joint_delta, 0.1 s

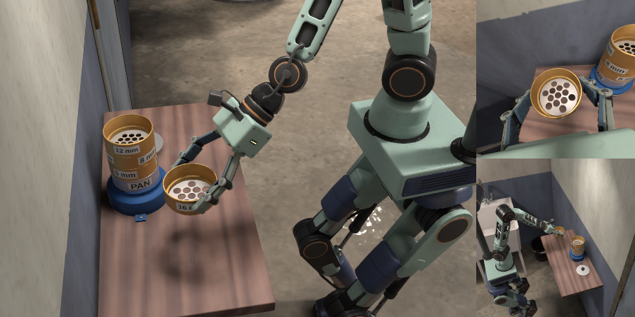R joints 33 12 53 135 -131 16 -50, 539 132 1026, 72 15 -68, 20 -98 -1, 104. Torso joints 349. Camera 628 863 1748, -18 -72 -67, -97 25 0

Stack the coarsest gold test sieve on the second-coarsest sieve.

R501453459477548435449491
